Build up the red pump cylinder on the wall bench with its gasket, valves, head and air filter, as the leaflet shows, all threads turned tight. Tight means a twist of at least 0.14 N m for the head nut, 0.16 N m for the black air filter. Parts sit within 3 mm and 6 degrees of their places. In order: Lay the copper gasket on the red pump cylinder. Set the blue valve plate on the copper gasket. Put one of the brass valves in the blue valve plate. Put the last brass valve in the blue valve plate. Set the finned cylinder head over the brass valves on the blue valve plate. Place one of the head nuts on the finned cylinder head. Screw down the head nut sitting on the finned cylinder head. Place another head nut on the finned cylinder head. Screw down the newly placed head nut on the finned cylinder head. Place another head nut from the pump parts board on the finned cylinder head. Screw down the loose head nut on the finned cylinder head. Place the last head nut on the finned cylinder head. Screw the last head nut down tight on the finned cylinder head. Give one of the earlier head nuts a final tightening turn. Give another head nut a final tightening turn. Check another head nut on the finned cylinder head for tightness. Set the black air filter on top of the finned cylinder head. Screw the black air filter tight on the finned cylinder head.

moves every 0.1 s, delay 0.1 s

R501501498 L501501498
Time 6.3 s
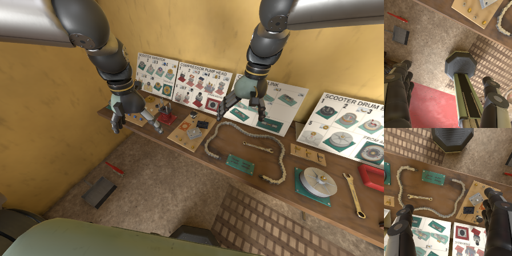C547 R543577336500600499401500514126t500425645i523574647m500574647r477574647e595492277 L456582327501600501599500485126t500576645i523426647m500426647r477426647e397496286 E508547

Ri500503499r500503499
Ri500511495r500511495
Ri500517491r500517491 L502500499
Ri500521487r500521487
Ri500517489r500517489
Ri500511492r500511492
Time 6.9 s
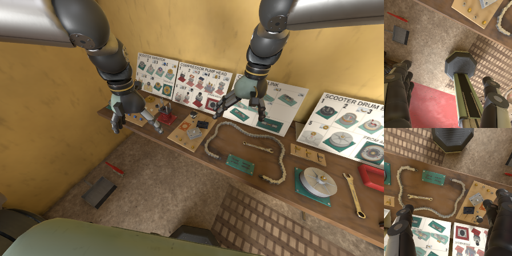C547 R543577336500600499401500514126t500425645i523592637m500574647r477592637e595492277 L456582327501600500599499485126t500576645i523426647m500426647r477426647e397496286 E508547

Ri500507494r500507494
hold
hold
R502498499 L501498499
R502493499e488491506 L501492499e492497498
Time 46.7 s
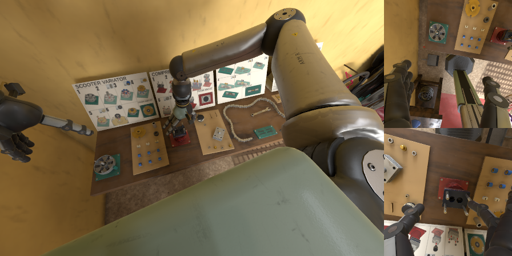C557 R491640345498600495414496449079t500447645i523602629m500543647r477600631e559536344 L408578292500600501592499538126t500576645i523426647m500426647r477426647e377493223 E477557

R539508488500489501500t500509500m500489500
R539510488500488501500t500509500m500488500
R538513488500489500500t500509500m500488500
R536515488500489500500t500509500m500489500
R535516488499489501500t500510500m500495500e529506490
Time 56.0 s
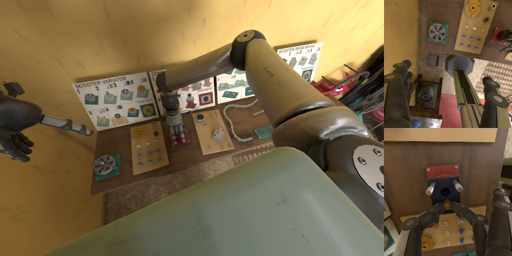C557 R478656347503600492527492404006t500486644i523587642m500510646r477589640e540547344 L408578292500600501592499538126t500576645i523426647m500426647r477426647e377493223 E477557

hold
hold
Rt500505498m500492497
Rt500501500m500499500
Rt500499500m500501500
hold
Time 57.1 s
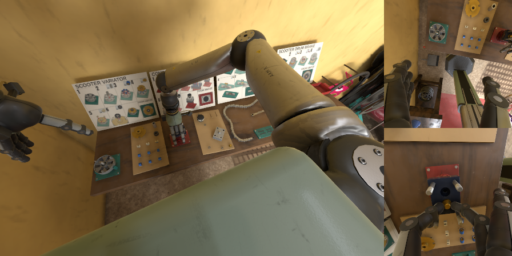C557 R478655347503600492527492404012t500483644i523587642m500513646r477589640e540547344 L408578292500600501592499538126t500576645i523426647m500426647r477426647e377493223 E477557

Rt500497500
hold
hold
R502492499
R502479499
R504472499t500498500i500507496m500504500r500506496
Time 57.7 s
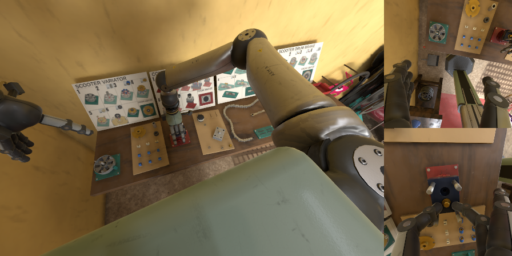C557 R478653347503600492527492404017t500480644i523587642m500515646r477589640e541546344 L408578292500600501592499538126t500576645i523426647m500426647r477426647e377493223 E477557

R509475498t500499500i500511492
R517484496i500510492r500511491
R525490495i500507494m500502500r500508493
R535495494i500507494r500507494
R544499493r500506495
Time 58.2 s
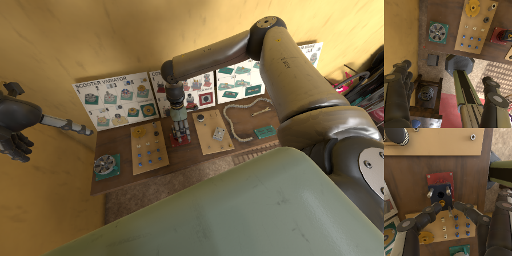C557 R489644345503600492527492404022t500479644i523595636m500519646r477595635e554540345 L408578292500600501592499538126t500576645i523426647m500426647r477426647e377493223 E477557

R552502492r500506495e547497497
R559503490i500506495r500506495
R561505489i500506495
R562507489i500504496r500504497
R561508490i500503497
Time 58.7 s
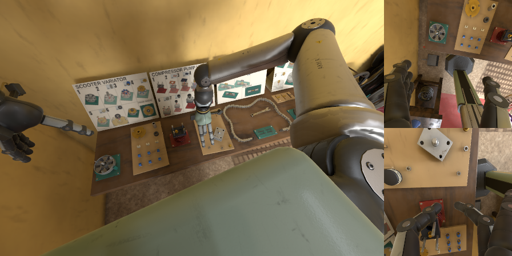C557 R519647340502600492527492404022t500479644i523601631m500519646r477601630e583541339 L408578292500600501592499538126t500576645i523426647m500426647r477426647e377494223 E477557

R560509490
R557511490499499499500e548507474
R551513490e539506475
R544515491r500502498e533511476
R536517493e527515479
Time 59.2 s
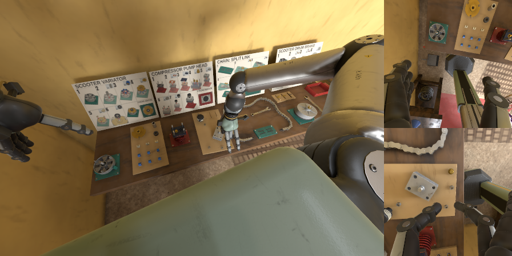C557 R546652336503600492528491404022t500479644i523603629m500519646r477601631e605544327 L408578292500600501592500538126t500576645i523426647m500426647r477426647e377494223 E477557

R529522495e519516484
R520525497e509515490
R512526498t500500501e503516496
R506525498
R502520498
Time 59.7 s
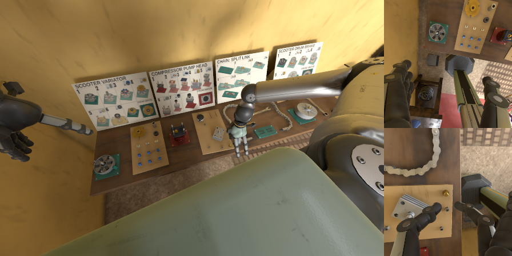C557 R558665334503600491528491404022t500479645i523603629m500519646r477601631e614552319 L408578292500600501592500538126t500576645i523426647m500426647r477426647e377493224 E477557

R500510498
hold
hold
hold
hold
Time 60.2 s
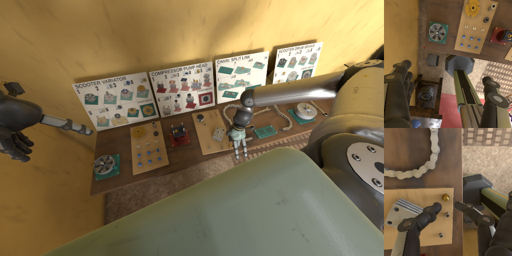C557 R558669334503600492528491404022t500479645i523603629m500519646r477601631e613554320 L408578292500600501592500538126t500576645i523426647m500426647r477426647e377493224 E477557

hold
R499499499
hold
R499499499
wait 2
R500505499
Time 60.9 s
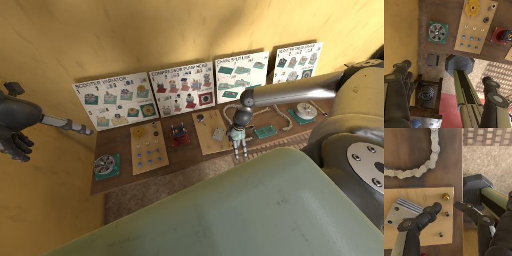C557 R558669334503600492528491404022t500479645i523603629m500519646r477601631e613554320 L408578292500600501592500538126t500576645i523426647m500426647r477426647e377493224 E477557

R500510499
R500513499
R500512500
R500510499
R500508499
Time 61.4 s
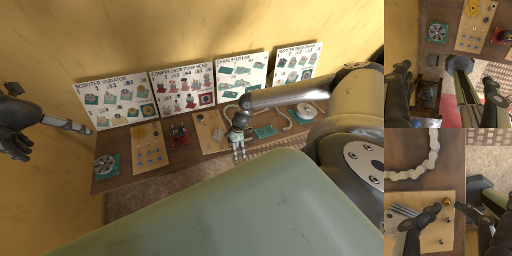C557 R558675334503600491528491404022t500479645i523603629m500519646r477601631e611556322 L408578292500600501592500538126t500576645i523426647m500426647r477426647e377493224 E477557

hold
hold
R499499499
Rt500504500m500497500r500502498
Rt500506500m500495500
hold
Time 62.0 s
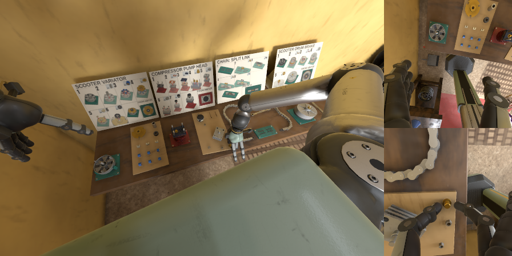C557 R558677334503600491528491404020t500480645i523603629m500518647r477601631e610557322 L408578292500600501592500538126t500576645i523426647m500426647r477426647e377493224 E477557

Rt500506500m500495500r500502498
Rt500506500m500495500
Rt500506500m500495500
Rt500502499m500497499
Rt500505497i500497503m500491496r500501499
Rt500509495i500494505m500485493r500498502
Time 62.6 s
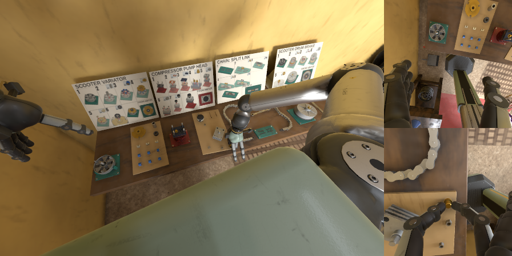C557 R558676334503600492528491404009t500487646i523603629m500513647r477600632e610557322 L408578292500600501592500538126t500576645i523426647m500426647r477426647e377493224 E477557

Rt500511495m500484492r500494505
Ri500494505m500484493r500493505
Ri500494505r500493505
Ri500493505r500495504
Ri500493505r500494504
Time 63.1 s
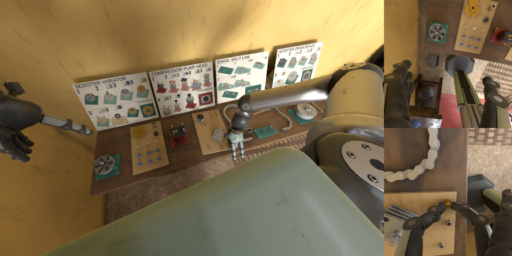C557 R558677334503600491528491404006t500487645i523595636m500512646r477592638e610557322 L408578292500600501592500538126t500576645i523426647m500426647r477426647e377493224 E477557

hold
Ri500495503r500497502
Rr500498501
R500496499
R500490499i500497502
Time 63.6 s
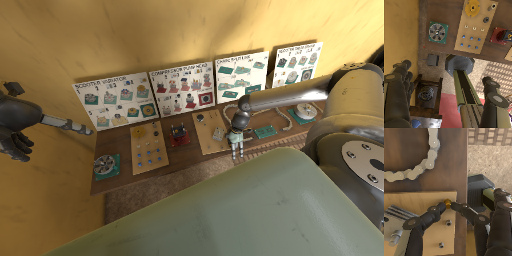C557 R558676334503600491528491404006t500487645i523586641m500512646r477586642e610557322 L408578292500600501592500538126t500576645i523426647m500426647r477426647e377493224 E477557

R499480499i500497502r500498501
R499470499
R495463500i500499500r500497501
R491461500
R484464502r500497501
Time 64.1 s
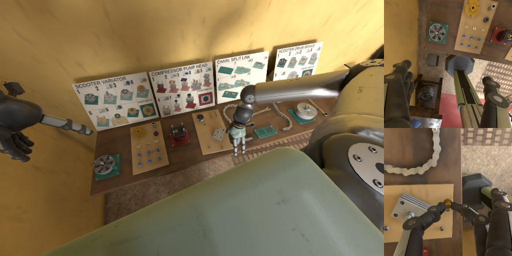C557 R556662334503600492528491404006t500487645i523583643m500512646r477583643e614553319 L408578292500600501592500538126t500576645i523426647m500426647r477426647e377493224 E477557

R478466503i500498501r500496502
R470470505
R462472507i500496502r500497501
R454475508e458480530
R449477508e450474531
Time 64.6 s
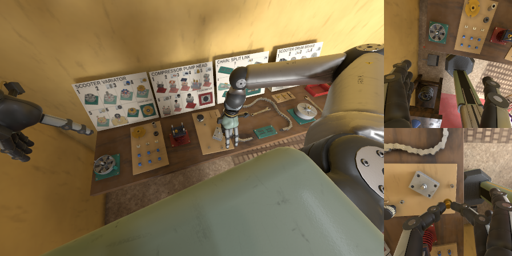C557 R541646338503600492528491404006t500487645i523580644m500512646r477578645e606548326 L408578292500600501592500538126t500576645i523426647m500426647r477426647e377493224 E477557

R445479510e445473528
R443482510e443478523
R441484510
R440487510e439486515
R444492509e440485510
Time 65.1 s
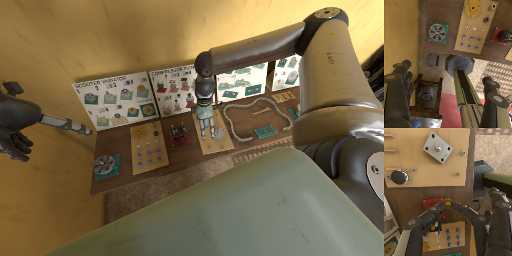C557 R507636344504600491528491404006t500487645i523579645m500512646r477578645e572534342 L408577292500600501592500538126t500576645i523426647m500426647r477426647e377493223 E477557

R449495509
R457501508
R467508506
R476518504
R485528502
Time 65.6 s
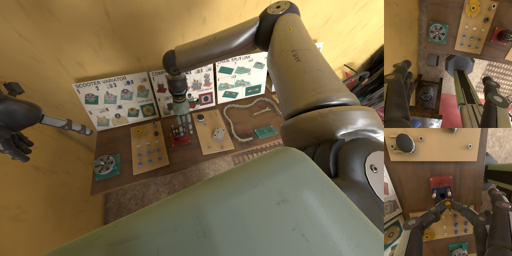C557 R487637348504600491528490404006t500487645i523579645m500512646r477578645e552533344 L408578292500600501592500538126t500576645i523426647m500426647r477426647e378493223 E477557

R492532501
R497531501
R500522500
R501510499
hold
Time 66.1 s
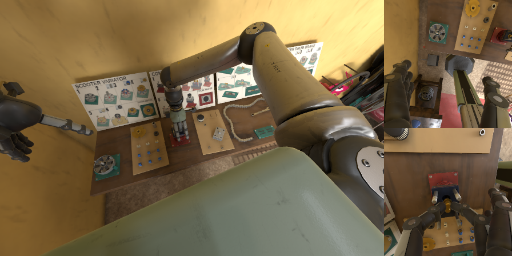C557 R483652349504600491528490404006t500487645i523579645m500512646r477578645e545543344 L408578292500600501592500538126t500576645i523426647m500426647r477426647e377493223 E477557

hold
hold
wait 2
R502499500
hold
hold
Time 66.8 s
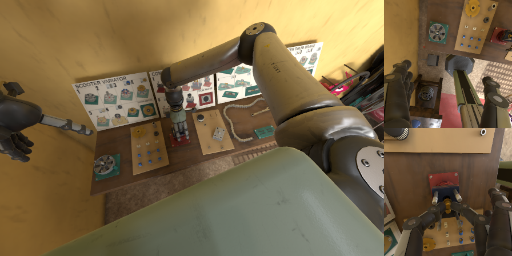C557 R483652349503600491528491404006t500487645i523579645m500512646r477578645e545543344 L408578292500600501592499538126t500576645i523426647m500426647r477426647e377493223 E477557

hold
R501500499
R500502500
R500504500
R501505499
R501505499
R501504499
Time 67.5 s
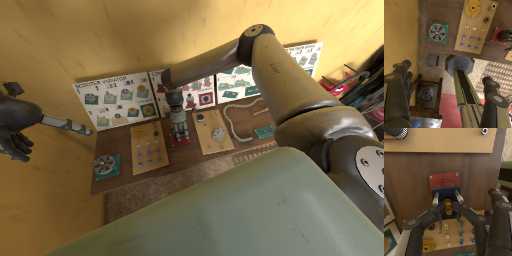C557 R483654349503600491528491404006t500487645i523579645m500512646r477578645e544544345 L408578292500600501592499538126t500576645i523426647m500426647r477426647e377493223 E477557

R501503499
R501502499
R501501499
R501501499
hold
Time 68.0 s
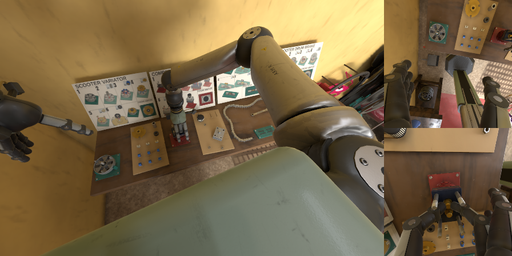C557 R483655349503600492528491404006t500488645i523579645m500512646r477578645e544545345 L408578292500600501592500538126t500576645i523426647m500426647r477426647e377493223 E477557

R501499499
hold
hold
hold
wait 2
Rt500509496i500499500m500486494
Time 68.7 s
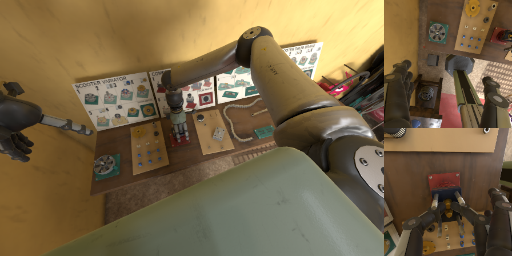C557 R483655349503600491528491404006t500488645i523579645m500512646r477578645e544545345 L408578292500600501592500538126t500576645i523426647m500426647r477426647e377493223 E477557

Rt500498502i500498501m500496500r500499501
Rt500474507i500497501m500518505r500498501
Rt500453505i500496501m500549504r500497501
Rt500442500i500496501m500549502r500497501
Rt500450497r500498501
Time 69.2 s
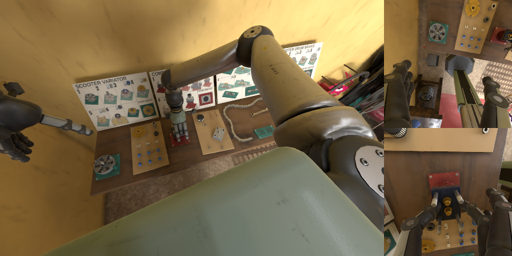C557 R483654350503600492528492404054t500468651i523575646m500540653r477575646e544545345 L408578292500600501592499538126t500576645i523426647m500426647r477426647e377493224 E477557

Rt500469494m500522495
Rt500485495m500515495
hold
R502497498t500498498i500497500m500502498r500498500
R504493499501499500500t500503499i500494500m500496499r500494500
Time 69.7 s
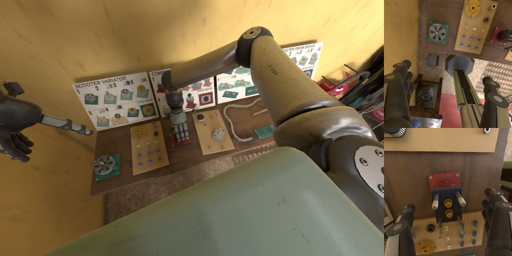C557 R483655349503600491528491404126t500427646i523574646m500572647r477574647e544545344 L408578292500600501592500538126t500576645i523426647m500426647r477426647e377493223 E477557

R508490500501496500500t500507499i500491500m500492500r500491500
R515492500501491500500t500509500i500490500m500490500r500490500
R525495501501486501500t500510500i500490500m500490500r500490500
R536498502501482501500t500509500i500490500m500489500r500490500
R546500503501481501500i500489500m500489500r500489500
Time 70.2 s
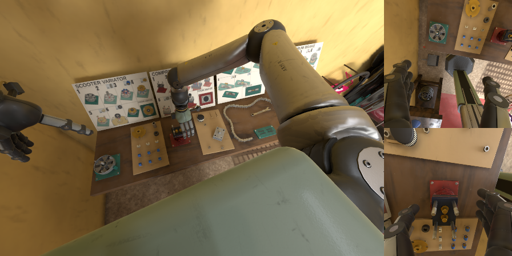C557 R491652350504600494543493410104t500437645i523560647m500559647r477560647e550542345 L408578292500600501592499538126t500576645i523426647m500426647r477426647e378493223 E477557

R558502504501480501500t500506500i500489500m500489500r500489500
R565503503501480501500t500506500i500488500m500489500r500489500
R566505503501481501500t500507500i500495500m500495500r500490500e563511487
R563506504501481501500t500508499i500495500m500495500r500496500e560516483
R555508503501480501500t500509499i500496500m500496500r500496500e553516480
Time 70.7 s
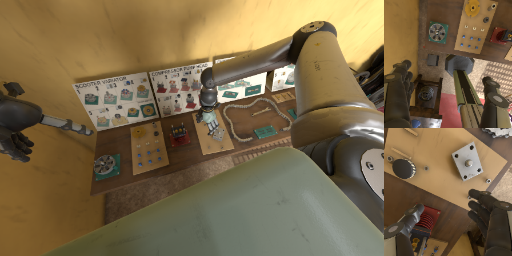C557 R523655352503600497573496432082t500446646i523546647m500546647r477545647e578542341 L408578292500600501592499538126t500576645i523426647m500426647r477426647e377494223 E477557

R546510502501480501500i500499500m500499500r500500499e541514481
R534513501501482500500t500501500i500497500m500498500r500496500e528512486
R523514502501485500500i500499500r500499500e518511491
R513518500501490500500t500502500e509515495 Le500502502
R506516500501494500500t500502500i500499500r500499500
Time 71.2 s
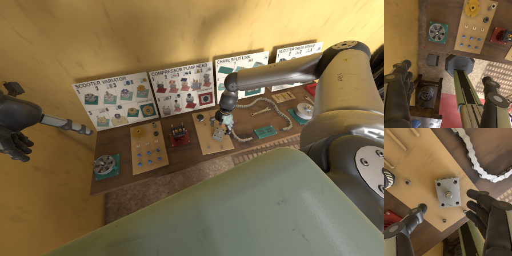C557 R543661354502600500591498459074t500451645i523542647m500543647r477542647e599548332 L408577292500600501592500538126t500576645i523426647m500426647r477426647e377493224 E477557

R502509499t500507500i500497500m500497500r500497500
Rt500502500i500499500m500499500r500501500
Rr500501500
Rt500501500i500501500m500501500
hold
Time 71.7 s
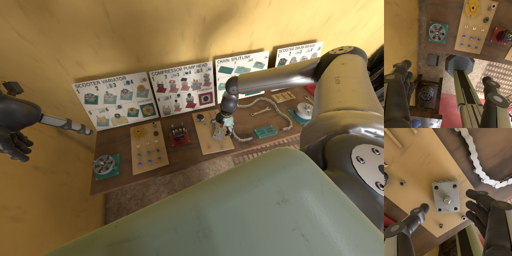C557 R543664354502600500592499462068t500456645i523541647m500542647r477542647e600551331 L408577292500600501592500538126t500576645i523426647m500426647r477426647e377493223 E477557

hold
hold
R499499499
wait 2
R500500498
R500507498
R500515498
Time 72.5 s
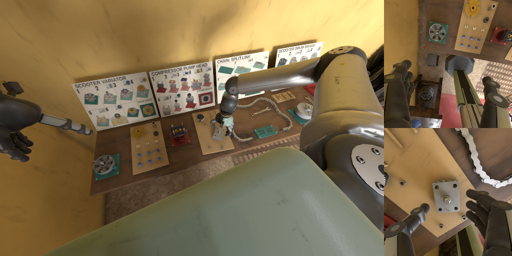C557 R543665354502600500592499462068t500456645i523541647m500542647r477542647e600551331 L408577292500600501592500538126t500576645i523426647m500426647r477426647e377493223 E477557

R500520499
R500520500
R500516499
R500511498
R500505499
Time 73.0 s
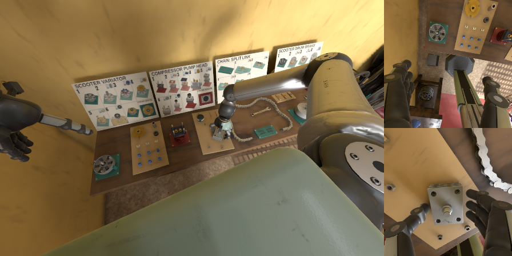C557 R543675353502600500592498462068t500456645i523541647m500542647r477542647e597556332 L408577292500600501592500538126t500576645i523426647m500426647r477426647e377493223 E477557

hold
R500499499
Rt500502500i500498500m500498500r500498500
Rt500505500i500495500m500495500r500495500
hold
Rt500505500i500495500m500495500r500495500
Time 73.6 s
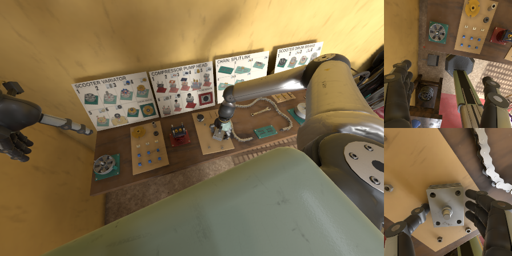C557 R543676354502600500592499462063t500458645i523539647m500539647r477539647e596557333 L408577292500600501592500538126t500576645i523426647m500426647r477426647e377493223 E477557

Rt500505500i500495500m500495500r500495500
Rt500505500i500495500m500495500r500495500
Rt500499500i500495500m500495500r500495500
Rt500501500i500499500m500499500r500499500
Rt500509498i500496499m500496499r500496499
Rt500519497i500493499m500493499r500493499
Rt500525494i500489498m500489498r500489498
Rt500523495
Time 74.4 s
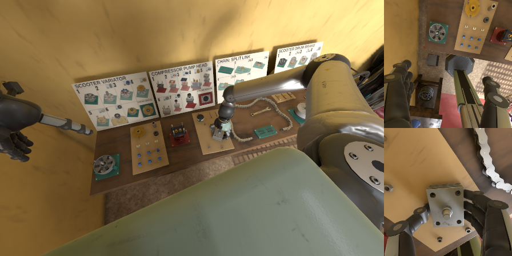C557 R543676353502600500592499462053t500463645i523533647m500533647r477533647e596557333 L408577292500600501592500538126t500576645i523426647m500426647r477426647e377493223 E477557

Rt500523495i500488498m500488498r500488498
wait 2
R500491499
R500482499
R498471499500503500500
R496463498500506500500
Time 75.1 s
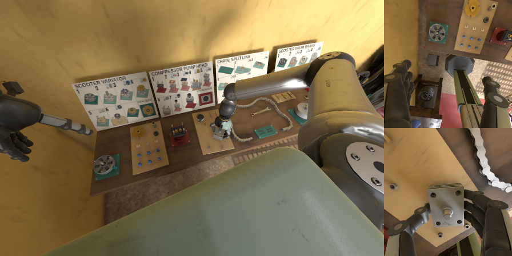C557 R543671353502600500592498461052t500463645i523533647m500533647r477533647e597555332 L408577292500600501592500538126t500576645i523426647m500426647r477426647e377493223 E477557

R491460498500510500500
R485463497500513500500e495485504
R476466497500515500500e487485508
R468469497500516500500e478488513 Le500500501
R460473495500516500500e468490516
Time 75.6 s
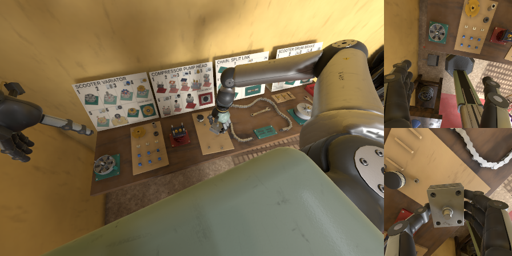C557 R533651353501600500579499439052t500463645i523533647m500533647r477533647e595547334 L408578292500600501592500538126t500576645i523426647m500426647r477426647e377494224 E477557

R452475495500517500500 Le501499502
R444478494500517500500e452488519
R441480493500517500500e444482517
R440479494500516500500e439474513
R442483493500516500500e440480509
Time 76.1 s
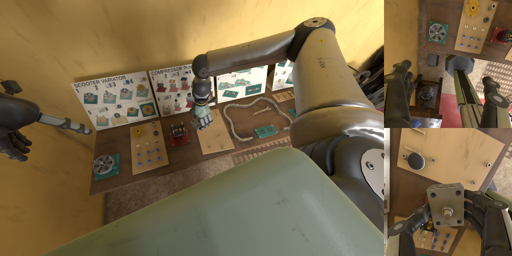C557 R507640350502600500559499419052t500463645i523533647m500533647r477534647e576540341 L408577292500600501592500538126t500576645i523426647m500426647r477426647e377493223 E477557

R450487494500517500500e451492505
R458490494500517501500e458494501
R468493496500514501500e467491499
R476497497500512501500e475496499
R487504498500508501500e485504500
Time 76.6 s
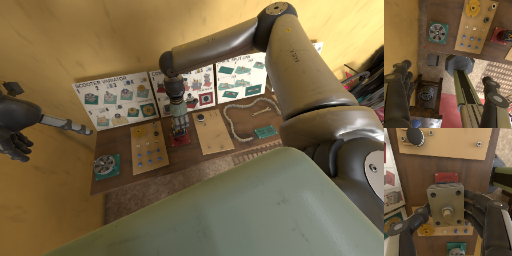C557 R483636348502600499534498406052t500463645i523533647m500533647r477533647e551534344 L408578292500600501592500538126t500576645i523426647m500426647r477426647e378493223 E477557

R494510498500504500500e491509501
R499507499e493505500
hold
hold
hold
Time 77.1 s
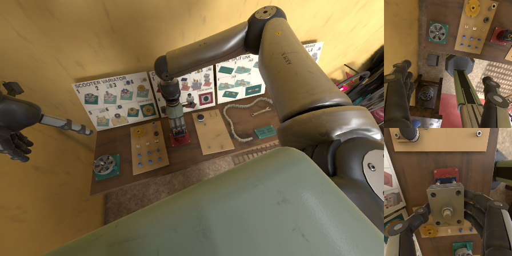C557 R480639348502600499528498404052t500463645i523533647m500533647r477533647e546535344 L408578292500600501592499538126t500576645i523426647m500426647r477426647e377493223 E477557

hold
hold
R502499500
hold
hold
hold
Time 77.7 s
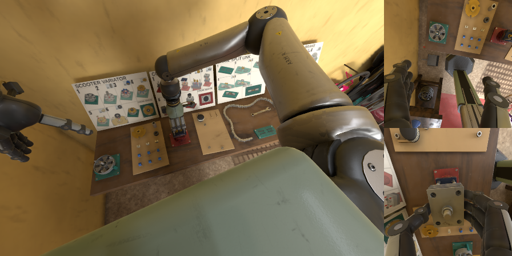C557 R480639348502600499528498404052t500463645i523533647m500533647r477533647e546535344 L408578292500600501592500538126t500576645i523426647m500426647r477426647e377493223 E477557

R502499499
R502501499
R502503499
R501504499
R501504499
R501504499
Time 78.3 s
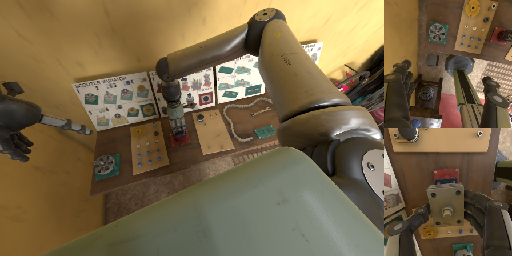C557 R481641348502600499528498404052t500463645i523533647m500533647r477533647e546536344 L408577292500600501592500538126t500576645i523426647m500426647r477426647e377493223 E477557

R501504499
R501504499
R501503499
R501501499
R501501500
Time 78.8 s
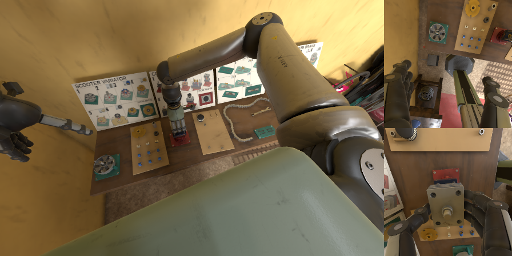C557 R481644348502600499528498404052t500463645i523533647m500533647r477533647e546538344 L408578292500600501592500538126t500576645i523426647m500426647r477426647e377493223 E477557

R501501500
R501503499
R501504499
R501504499
R501504499
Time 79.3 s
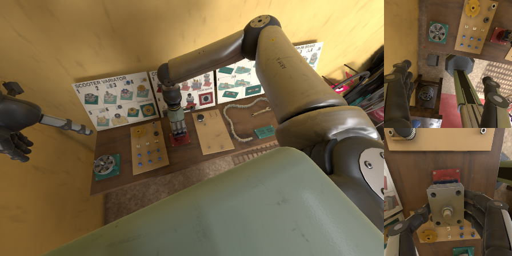C557 R481646348502600499528498404052t500463645i523533647m500533647r477533647e546539344 L408577292500600501592499538126t500576645i523426647m500426647r477426647e377493223 E477557

R501504499
R501504499
R501504499
R501504499
R501504499
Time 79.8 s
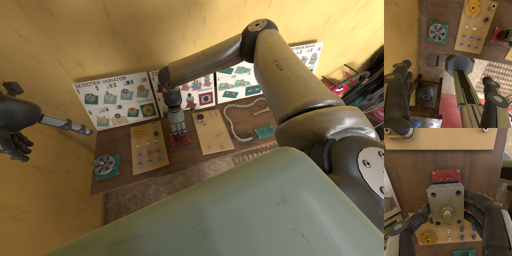C557 R481649348502600499528498404052t500463645i523533647m500533647r477533647e545541344 L408578292500600501592500538126t500576645i523426647m500426647r477426647e377493223 E477557

R501504499
R501504499
R501504499
R501504499
R501504499
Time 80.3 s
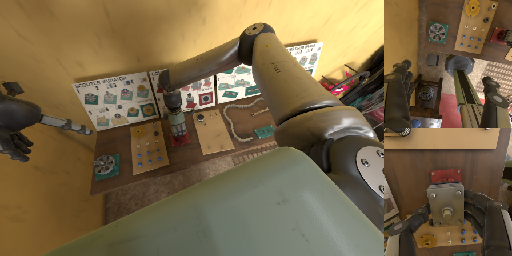C557 R481652348502600499528498404052t500463645i523533647m500533647r477533647e544544344 L408578292500600501592499538126t500576645i523426647m500426647r477426647e377493223 E477557

R501503499
R501501499
R501500499
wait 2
R501500499t500519497i500491499m500490499r500492499
Rt500506502i500506502m500502502r500506502
